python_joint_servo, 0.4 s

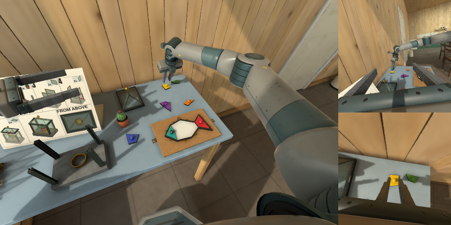R joints 82 23 -86 61 -109 67 32, 860 -179 66, 38 6 -92, 15 -99 0, 28. L joints 26 54 -9 120 -73 48 -32, 588 215 312, 46 -88 -14, -89 -46 -1, 128. Torso joints 637. Camera 132 -17 599, 64 -16 -75, -24 -97 0
right.servo_j([1.423, 0.400, -1.509, 1.064, -1.898, 1.167, 0.558])
right.gripper.move(0.028)
left.servo_j([0.459, 0.947, -0.161, 2.097, -1.275, 0.838, -0.556])
left.gripper.move(0.128)
torso.move(0.637)

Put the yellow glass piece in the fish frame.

right.servo_j([1.375, 0.378, -1.512, 1.004, -1.913, 1.099, 0.513])
left.servo_j([0.459, 0.946, -0.161, 2.097, -1.274, 0.838, -0.557])
